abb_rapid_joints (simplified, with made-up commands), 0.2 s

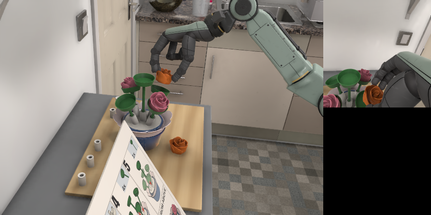R joints 4 6 125 12 -83 24, 611 54 214, 21 40 -89, 96 -27 10, 42, tips 19 23 149, 30 84 149, 8 85 149, -13 50 72. Torso joints 788. Camera 359 838 603, 27 -81 -52, -94 -34 5
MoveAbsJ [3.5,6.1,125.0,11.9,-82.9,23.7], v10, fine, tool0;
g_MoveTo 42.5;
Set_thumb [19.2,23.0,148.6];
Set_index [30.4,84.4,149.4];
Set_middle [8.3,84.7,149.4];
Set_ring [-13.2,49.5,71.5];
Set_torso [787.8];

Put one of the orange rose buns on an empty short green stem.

MoveAbsJ [3.4,4.9,125.1,12.3,-81.7,24.4], v40, fine, tool0;
g_MoveTo 27.7;
Set_thumb [19.3,27.7,147.8];
Set_index [30.1,82.4,149.2];
Set_middle [8.2,81.9,148.6];
Set_ring [-13.2,49.6,71.4];
